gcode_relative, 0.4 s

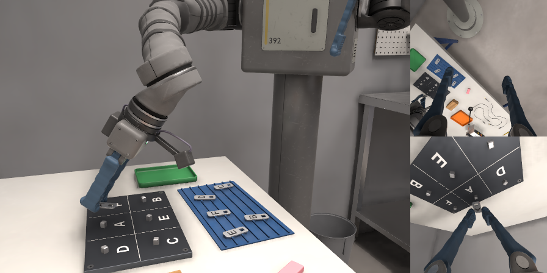R 720 -177 866, 19 -51 -84, 94 33 0, 17. L 400 222 1108, 0 0 -100, 11 99 0, 124. Camera 1123 240 1128, -86 -44 -27, -45 89 0

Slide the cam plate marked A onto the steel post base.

T1 G91 G1 X-1.8 Y2.8 Z-25.1 A0.2 B0.4 C-3.2 S15.3
